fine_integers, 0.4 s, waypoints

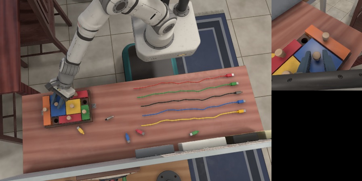R 373 -565 74, 52 -51 -69, -70 -71 0, 27. Camera 615 -221 1099, -24 3 -97, 14 99 0
37272,-56498,7355,24414,-9944,10535,2716

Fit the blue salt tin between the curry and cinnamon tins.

37195,-56385,9580,24378,-9895,10525,6571
